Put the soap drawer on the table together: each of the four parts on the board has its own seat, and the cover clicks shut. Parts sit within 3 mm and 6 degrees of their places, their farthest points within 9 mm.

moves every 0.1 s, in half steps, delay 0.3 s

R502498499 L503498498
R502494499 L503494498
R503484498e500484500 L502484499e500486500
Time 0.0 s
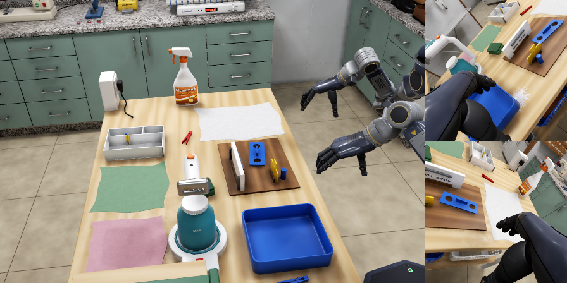C534 R588692573491600496409493541096t515488623i521606624m504606625r487607622l472604602e659699598 L583683479498600504596503471096t515512623i521394624m504394625r487393622l472396602e636667404

R504468500e502470499 L503470501e500470500
R504456500e498458501 L504456500e500460500
R503448498e490452506 L503448498e498454501
R502448499e490452506 L502448499e498454501
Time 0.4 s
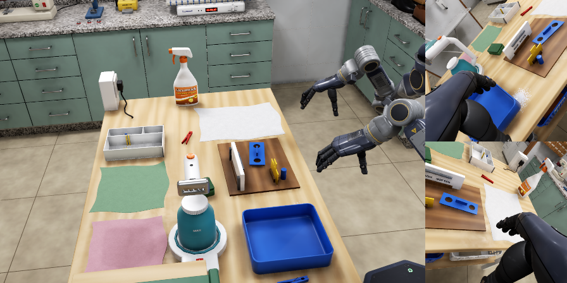C534 R588689573491600496409493541096t515488623i521606624m504606625r487607622l472604602e658697598 L583680479499600504596503471096t515512623i521394624m504394625r487393622l472396602e636665404

R502454499e497456502 L502456499e500458500
R502460499e501460497 L503460498e502460499
R503458498e499460498 L503458498e502460499
R503456498e498458501 L503456498e500460500
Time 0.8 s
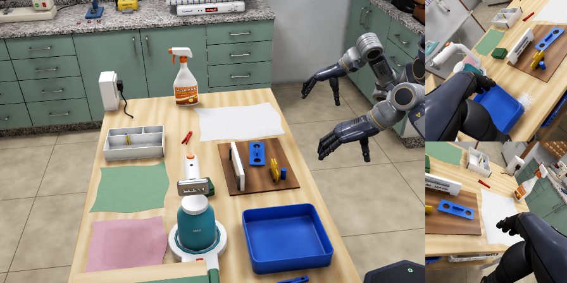C534 R588678573491600496409493541096t515488623i521606624m504606625r487607622l472604602e657687599 L583670479499600504596502471096t515512623i521394624m504394625r487393622l472396602e635655404

R503456498e498458501 L503458498e500460500
R502460499e500460500 L503460501e500460500
R502460499e501462497 L502462499e500462500
R503466498e507466493 L502466499e503464498
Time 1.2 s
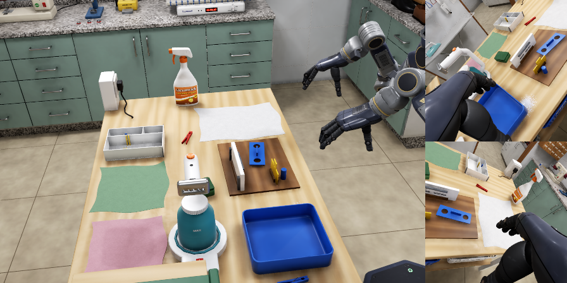C534 R588669573491600496409493541096t515488623i521606624m504606625r487607622l472604602e657678599 L583660479499600504596503471096t515512623i521394624m504394625r487393622l472396602e635646404

R503480498e509478492 L503480498e503476498
hold
hold
hold
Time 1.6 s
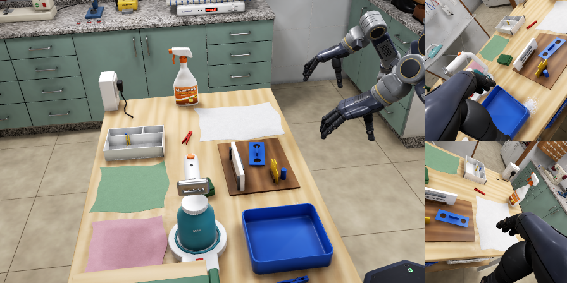C534 R588662573491600496409493540096t515488623i521606624m504606625r487607622l472604602e658670598 L583653480498600504596503471096t515512623i521394624m504394625r487393622l472396602e635638404

hold
hold
hold
Ri501500500r500494501l500499500
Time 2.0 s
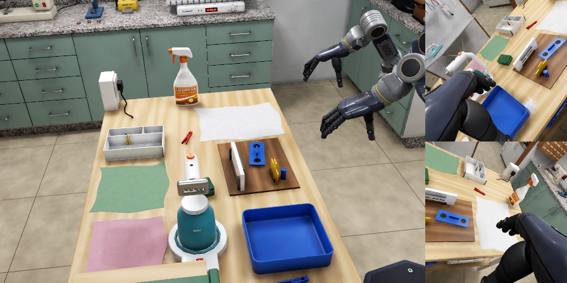C534 R588662573491600496409493541096t515488623i521606624m504606625r487607622l472604602e659669598 L583653479499600504596502471096t515512623i521394624m504394625r487393622l472396602e636637404

Ri502500500m501500500r500467498l502482507
Rm502500500r502439474l505451500
Rm502500500r502445453l507438474
Ri501500500r504470452l505457454
Rr502493474l503486462
Rr500499492l501500481
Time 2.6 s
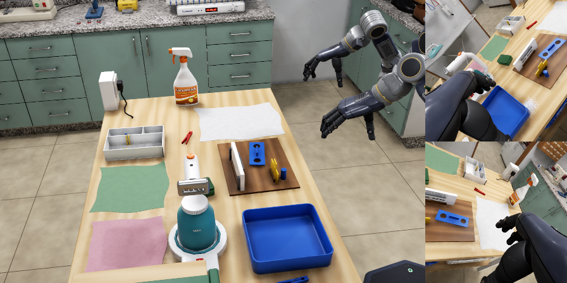C534 R588662573491600496409493541096t515488623i523605624m505606625r486555608l474567608e659669598 L583653479499600504596502471096t515512623i521394624m504394625r487393622l472396602e636637404

Rr500500495l501501493
R501500497497498502500t500507501i500490501m500492500r500501495 L504498491499498503500
R493506493491496505500t500512501i500485501m500488500 L500498474501496509500
R484516486484494508500t500512501i500487500m500488500 L498498452502492515500
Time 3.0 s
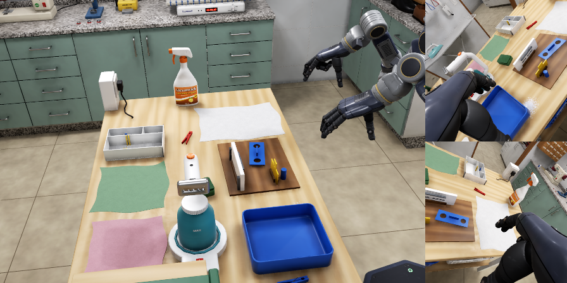C534 R588662573491600496409493541096t515488623i524605624m506606625r490539571l478539563e659669598 L583653479499600504596502471096t515512623i521394624m504394625r487393622l472396602e636637404

R475524482476492510500t500513500i500489500m500488500e512552443 L498498428503488520500
R469528479470490512500t500512500i500488500m500488500e506564421 L497500415501486525500
R466528476468488513500t500513500i500488500m500488500e499560411 L495500412500486526500
R465530477466488514500t500512500i500488500m500488500e495550412 L495500423499486522500
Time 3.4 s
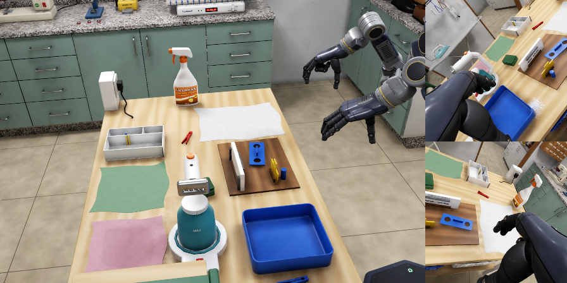C534 R585664572488599489408493538080t515499624i524591625m506595625r490540566l479539560e661673594 L582653474492600504596509474096t515512623i521394624m504394625r487393622l472396602e639639400

R463530478465488512500t500511500i500488500m500488500e493540420 L499500444501490516500
R464530480467488511500t500510500i500488500m500488500e489528432 L499500468499494510500
R464530480466488509500t500509500i500495500m500489500e490520445 L501498486
R461532479466490509500t500509500i500496500m500495500
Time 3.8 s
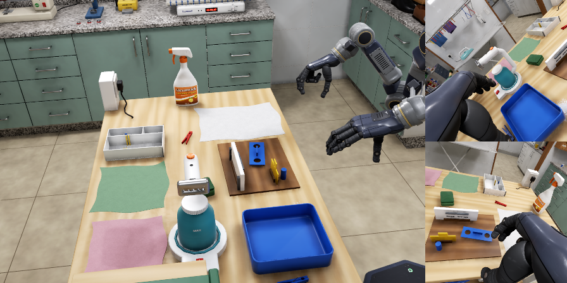C534 R577670566482592465405493532050t515514624i524577625m506580625r490540566l479539560e661685576 L580653456474597503595526485096t515512623i521394624m504394625r487393622l472396602e653646389

R460534478469490507500t500503500m500496500
R456540471477486505500t500501500i500499500m500499500
R445552464489482502500t500505499i500496499m500495499r500500499l500500499
R436562457498480501500t500502500i500499500m500499500r499500500l500499500
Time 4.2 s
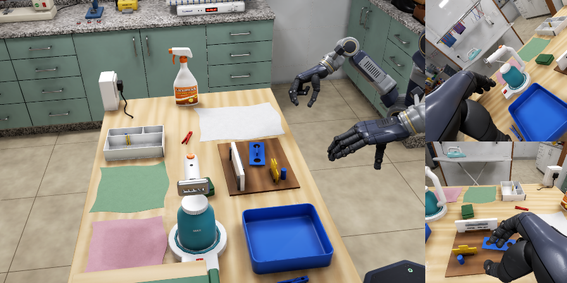C534 R568676560480578440403494525027t515525624i524567626m506567625r490540566l479539560e659690565 L579653451470595502595530487096t515512623i521394624m504394625r487393622l472396602e657648387

R434570454501480502500t500506499i500497499m500497499r500500499l500500499
R435572456501480502500t500499500i500501500m500501500r500500501l500500501
R440572460501480502500 L503500501501500502500
R451566467501482502500
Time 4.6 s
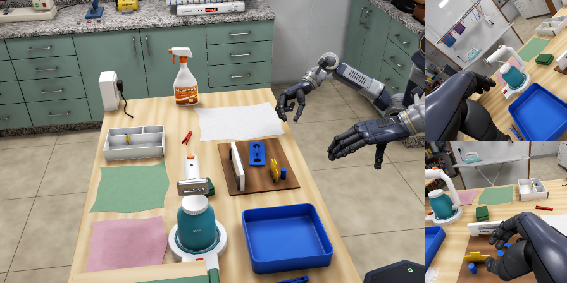C534 R557687552488570430401495512019t515529624i524563625m506564625r490540566l479539559e655689566 L579653452470595502595530487096t515512623i521394624m504394625r487393622l472396602e657648387

R470554478501488502500
R486536490501492502500 L503498498
Rr500500499
R503500501
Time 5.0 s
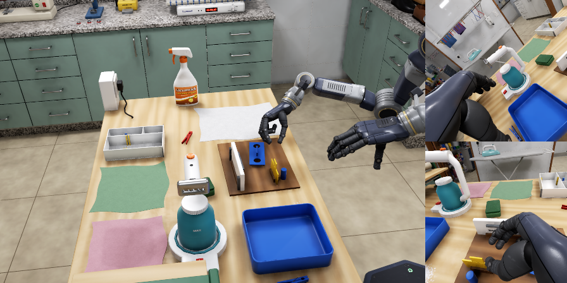C534 R543705543499570429400494496021t515529624i524564625m506564625r490540567l479539560e644685570 L579653452470595502594530487096t515512623i521394624m504394625r487393622l472396602e657648387

R503498501
hold
hold
hold
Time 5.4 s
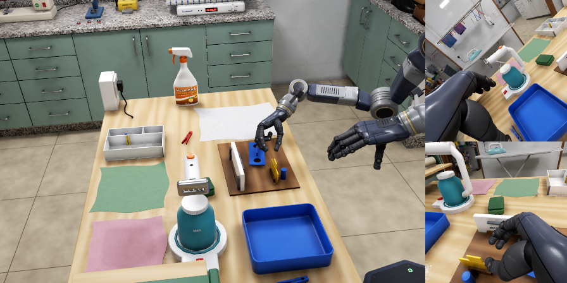C534 R542708542500570429400494493021t515529624i524564625m506564625r490540566l479539560e644685570 L579653452470595502594530487096t515512623i521394624m504394625r487393622l472396602e657648387

R504496500 L504498500
hold
hold
hold
R511508479e506502499
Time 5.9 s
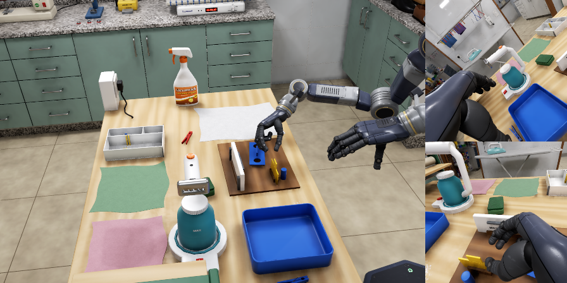C534 R542708542500571429400494494021t515529624i524564625m506564625r490540566l479539560e644685570 L579653452470595502594530487096t515512623i521394624m504394625r487393622l472396602e657648387

R516518462499500498500e514508489
R514526458
R507530463
R505526471
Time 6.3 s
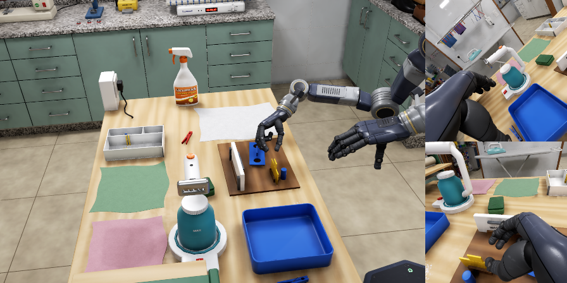C534 R543709541500571429400494493021t515529624i524564625m506564625r490540566l479539560e645685570 L579653452470595502594530487096t515512623i521394624m504394625r487393622l472396602e657648387

R505518481
R504508491
hold
R503498501
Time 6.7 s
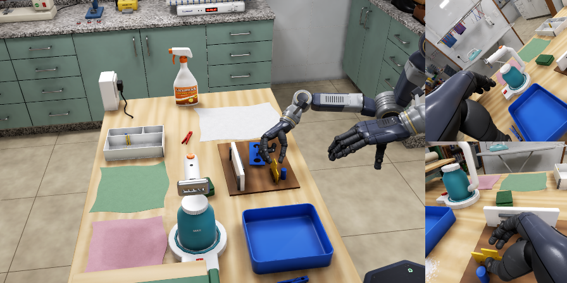C534 R544715533501570429400495494021t515529624i524564625m506564625r490540566l479539560e647687566 L579653451470595502594530487096t515512623i521394624m504394625r487393622l472396602e657648387

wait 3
Rt500504500i500496500m500496500
hold
Rt500504500i500496500m500496500
Rt500504500i500496500m500496500
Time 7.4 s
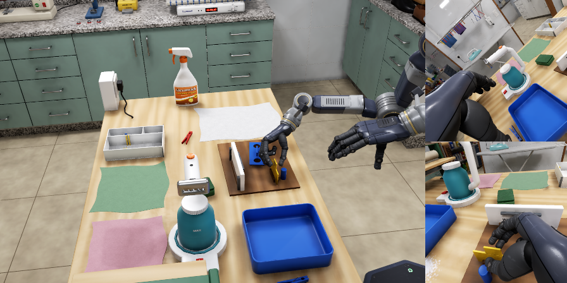C534 R544716532501570429400495494019t515529624i524563625m506564625r490540566l479539560e647688566 L579653452470595502594530487096t515512623i521394624m504394625r487393622l472396602e657648387

Ri500496500m500496500
Rt500503500i500496500m500495500
Rt500504500i500496500m500495500
Ri500496500m500495500
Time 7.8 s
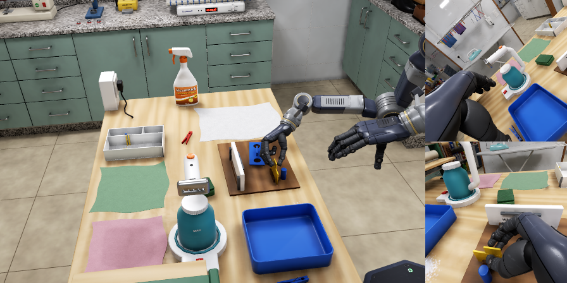C534 R544716532501570429400495494009t515534624i524558625m506558625r490540566l479539560e647688566 L579653452470595502594530487096t515512623i521394624m504394625r487393622l472396602e657648387

Rt500504500i500495500m500495500
Rt500502499i500499499m500498499l500500499
Rt501511496i499497498m500495497r500500498l500500498
Rt502518493i498494497m499492495r500500497l501500497
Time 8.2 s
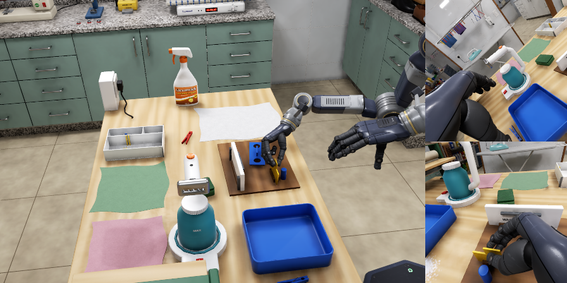C534 R544716532501570429400495494002t515537625i524553625m506554626r490540566l479539560e647688566 L579653452470595502594530487096t515512623i521394624m504394625r487393622l472396602e657648387

Rt502520492i498492497m499491495r500500497
Rm499490495r500500497l501501497
Ri498492497r500500497
Rr500500497l500500498
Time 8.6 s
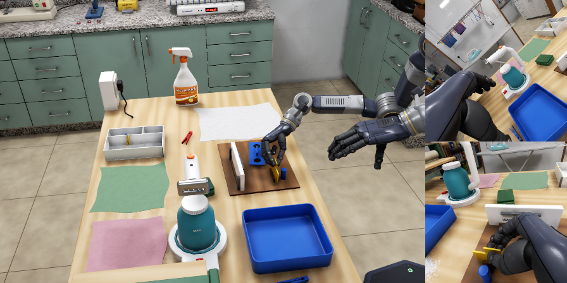C534 R544716532501570429400495494000t515539624i524552625m506553625r490540563l479539557e647688566 L579653452470595502594530487096t515512623i521394624m504394625r487393622l472396602e657648387

Rr500500497l500500498
R502492499
R502480499m500490494r500501497l500501498
R503464501
R501452502
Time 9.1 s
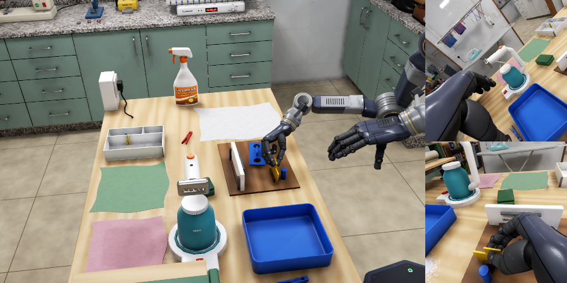C534 R544716532501570429400495494000t515539624i523552625m506553625r490540559l479540554e647688566 L579653452470595502594530487096t515512623i521394624m504394625r487393622l472396602e657648387

R493438507r499501499l500501498
R477424516500502500500
R457426529500510500500
R440444540501520497500r500502499
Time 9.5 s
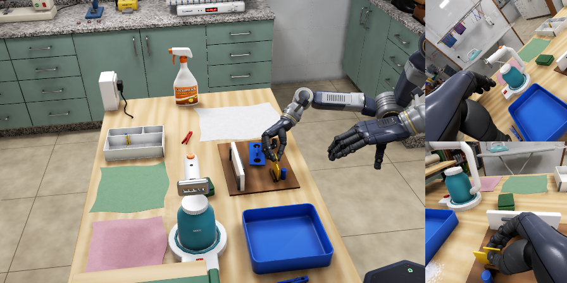C534 R544710532501570429400494494000t515539624i523552625m507553625r490541557l479541552e647687566 L579653452470595502594530487096t515512623i521394624m504394625r487393622l472396602e657648387

R427466550501528497500e454470528
R422482553499532498500e457470522
R422494553499532498500e458472512
R423498550502532499500e455472507
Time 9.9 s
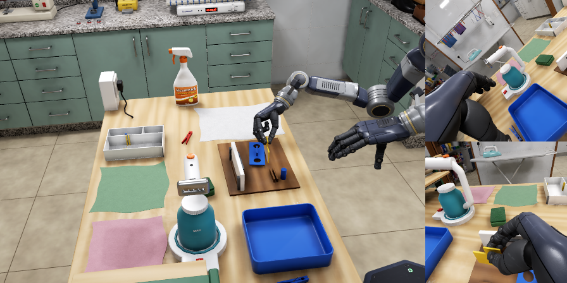C534 R533694539494571429400496504000t515539624i523553625m507553625r490542556l478542551e636681574 L579653452470595502594530487096t515512623i521394624m504394625r487393622l472396602e657648387

R435500543502528499500e460474504
R453498531500522500500e471480502
R472498520500514500500
hold
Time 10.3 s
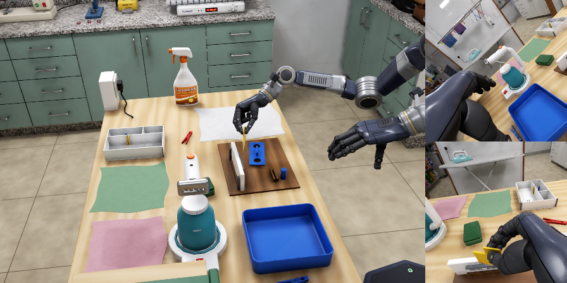C534 R517693549481571432403498525000t515539624i523553625m507553625r490543556l478542551e629676576 L579653452470595502594530487096t515512623i521394624m504394625r487393622l472396602e657648387

hold
hold
hold
hold
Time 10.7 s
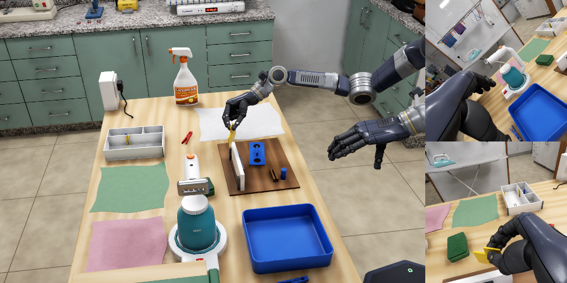C534 R509693554474571434406498535000t515539624i523553625m507553625r490543556l478542551e624673576 L579653452470595502594530487096t515512623i521394624m504394625r487393622l472396602e657648387

B501497501
B503491504
B505483507
B506476509
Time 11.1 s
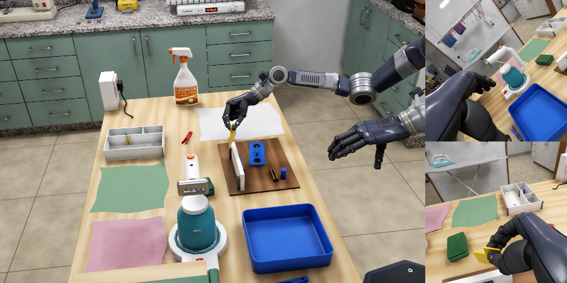C534 R509693554474571434406498535000t515539624i523553625m507553625r490543556l478542551e624673577 L579653452470595502594531487096t515512623i521394624m504394625r487393622l472396602e657648387

B508470511
B510464514
B512459517
R501500502 B513454519
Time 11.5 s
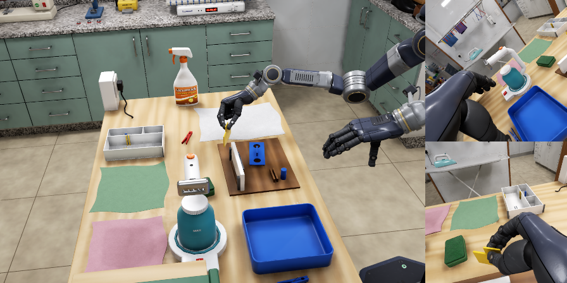C534 R503693556476571434406498533000t515539624i523553625m507553625r490543556l478542551e619673581 L576653455469595502595531490096t515512623i521394624m504394625r487393622l472396602e655648392

B514450520
B516446521
B517442523
B518439524
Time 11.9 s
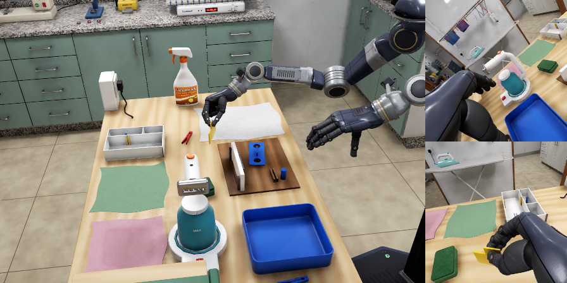C534 R489693562479571433404498528000t515539624i523553625m507553625r490543556l478542551e605673592 L567653465469595500595531495096t515512623i521394624m504394625r487393622l472396602e650648405

B518438525
B519437525
B519436526
B519436526
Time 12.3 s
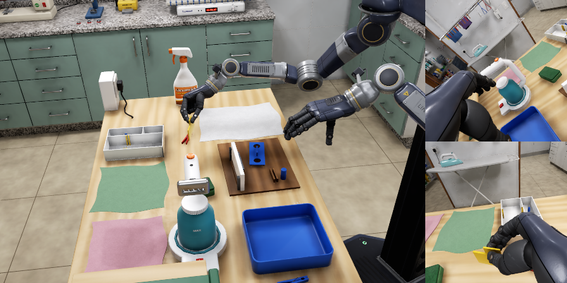C534 R467694570485571431402498520000t515539624i523553625m507553625r490543556l478542551e578673610 L552653480470595498595530502096t515512623i521394624m504394625r487393622l472396602e639648428

B518437525
B517439524
B517441524
B517444523
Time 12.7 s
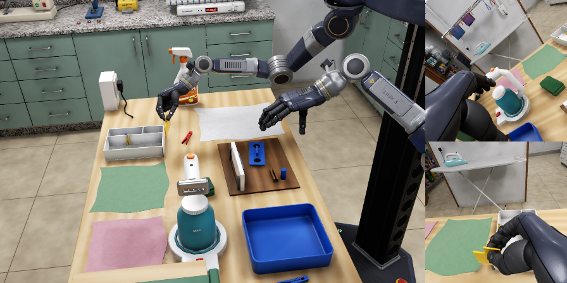C534 R448694575490571430401498513000t515539624i523553625m507553625r490543556l478542551e559673620 L539653491470595495595530509096t515512623i521394624m504394625r487393622l472396602e631648443

B515447521
B514452519
Ri499493497m498490495 B512457517
B511462515
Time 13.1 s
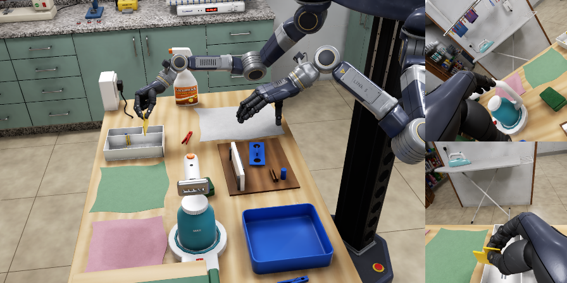C534 R428694579495571429400498506000t515539624i523553625m507553625r490543556l478542551e534673632 L525653501470595493594530516096t515512623i521394624m504394625r487393622l472396602e619648460

B509468513
B507474510
B505480507
B504487505
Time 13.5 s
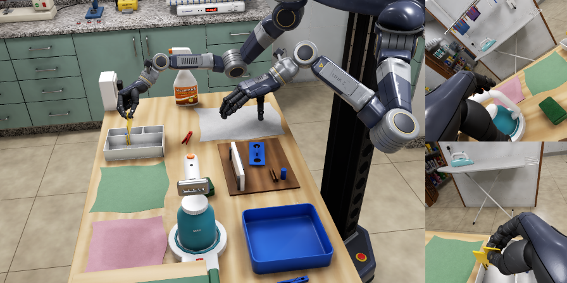C534 R412694581498571429400498500000t515539624i524553625m506553625r490543556l478542551e513673641 L513653508471595492593530521096t515512623i521394624m504394625r487393622l472396602e609648474

B502494503
hold
hold
hold
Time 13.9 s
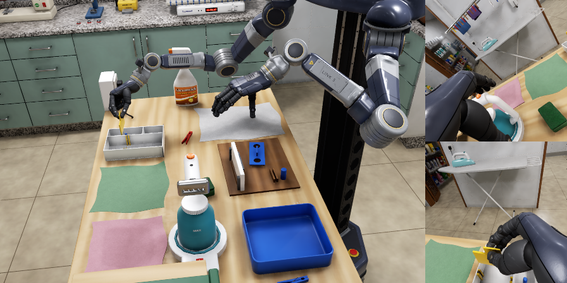C534 R407694581500571429400498499000t515539624i524553625m506553625r490543556l478542551e507673643 L509653511471595491593530522096t515512623i521394624m504394625r487393622l472396602e605648478

hold
hold
hold
hold
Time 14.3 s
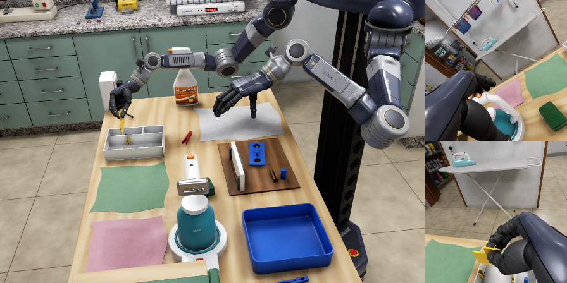C534 R408693581500571429400498499000t515539624i524553625m506553625r490543556l478542551e507673643 L510653510471595491593531522096t515512623i521394624m504394625r487393622l472396602e605648478

hold
R509510492499500503500
R513524487
R513530487499498503500
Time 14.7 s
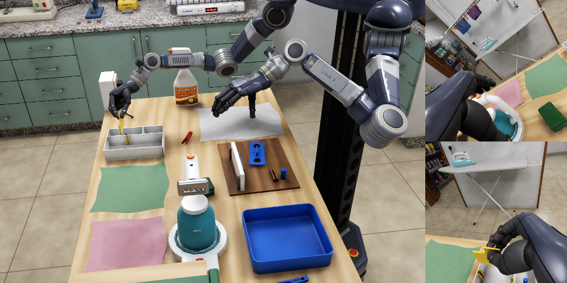C534 R407694581500571429400498499000t515539624i524553625m506553625r490543556l478542551e507673643 L509653510471595491593530522096t515512623i521394624m504394625r487393622l472396602e605648478

R511528491500498504500
R506528494
R505526497498500501500
R504514500498500501500
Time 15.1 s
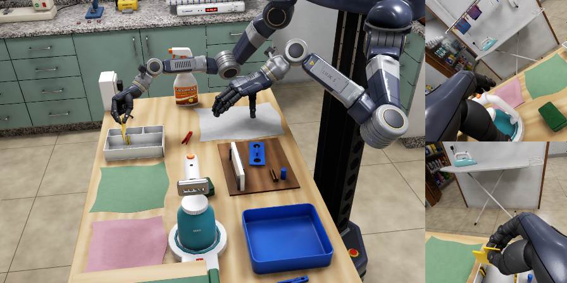C534 R409700578498570429400496498000t516539624i524553625m506553625r490543556l478542551e510676641 L510653510471595491593530522096t515512623i521394624m504394625r487393622l472396602e605648478

R504504500
hold
hold
R500502500
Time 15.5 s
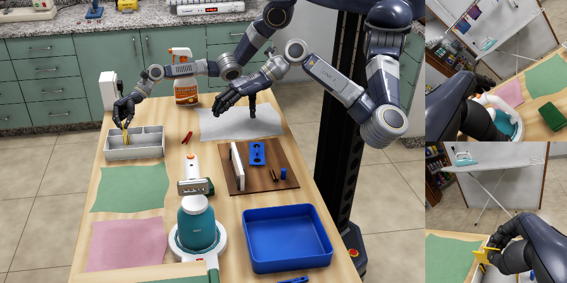C534 R409704578498570429400495498000t516539624i524553625m506553625r490543556l478542551e511677640 L510653510471595491593530522096t515512623i521394624m504394625r487393622l472396602e605648478

R500508500
R500510500
R503510501
R503508501
R504508500
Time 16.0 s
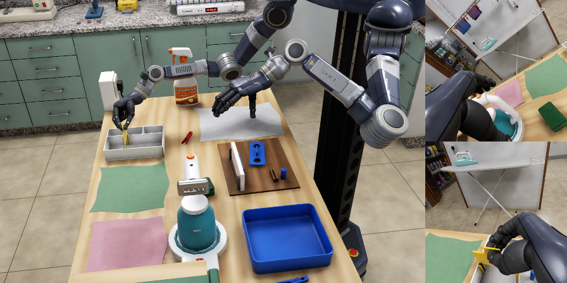C534 R409705578498570429400495498000t516539624i524553625m506553625r490543556l478542551e511677640 L510653510471595491593530522096t515512623i521394624m504394625r487393622l472396602e605648478

hold
hold
R503500501
hold
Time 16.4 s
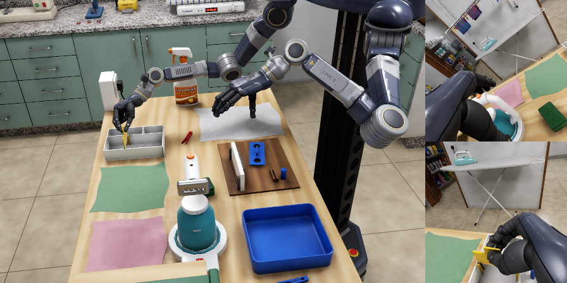C534 R409707578498570429400495498000t516539624i524553625m506553625r490543556l478542551e511677640 L510653510471595491593530522096t515512623i521394624m504394625r487393622l472396602e605648478

hold
R503506501
R503514501
R503518501
R503520501
R502522499
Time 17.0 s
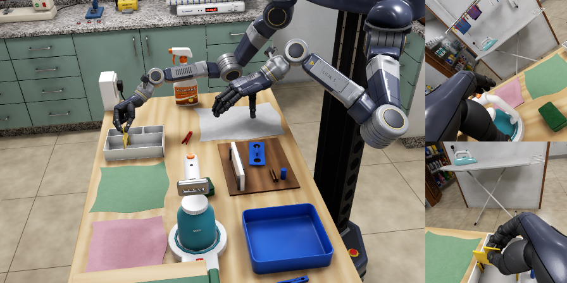C534 R409708578498570429400495498000t516540624i524553625m506553625r490543556l478542551e511677639 L510653510471595491593530522096t515512623i521394624m504394625r487393622l472396602e605648478

R502522499
R503520501
R503518501
R503520501
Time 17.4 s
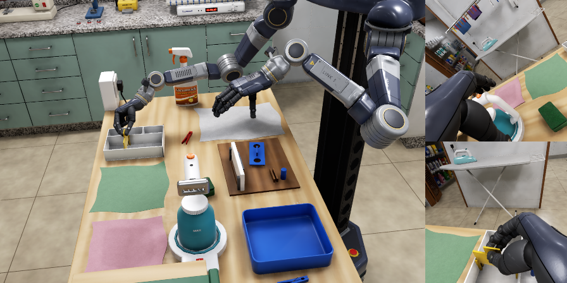C534 R409711578498570429400495498000t516540623i524553625m506553625r490543556l478542551e511677639 L510653510471595491593530522096t515512623i521394624m504394625r487393622l472396602e605648478

R503520501
R502520499
R502518499
R503512501
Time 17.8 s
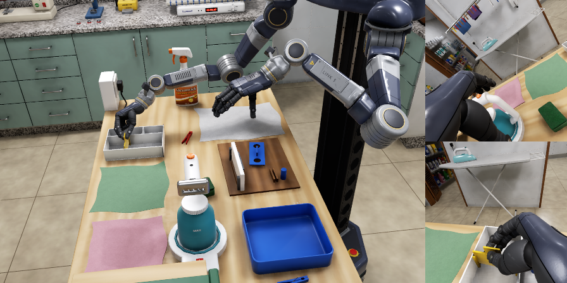C534 R409715578498570429400495498000t516540624i524553625m506552625r490543556l478542551e511677638 L510653510471595491593530522096t515512623i521394624m504394625r487393622l472396602e605648478

R504510500
hold
hold
R504514500t500520492
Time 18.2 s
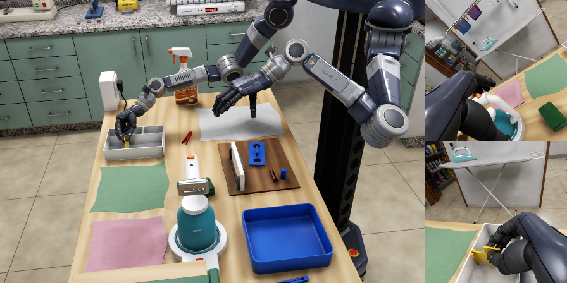C534 R409718578498570428400494498000t516540623i524553625m506552625r490543556l478542551e511677637 L510652510471595491593531522096t515512623i521394624m504394625r487393622l472396602e605648478

R504518500t500522491i497492497m499489494
R503522498
R502524499i497491496
R502524499
R503524498t501522490i498489495
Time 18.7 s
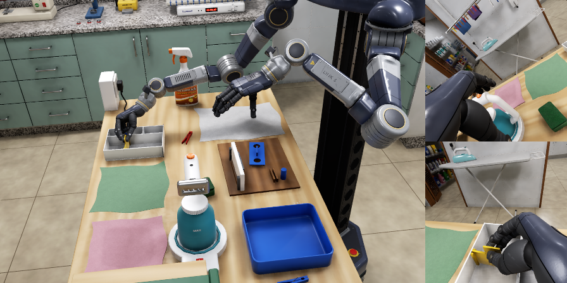C534 R409718578497569428400494498000t517540623i524553625m507553625r490543556l478542551e511677636 L510653510471595491593531522096t515512623i521394624m504394625r487393622l472396602e605648478

hold
hold
R503526498t500526487i496487494m498487493
R503530498t501531483i495484493m498484491
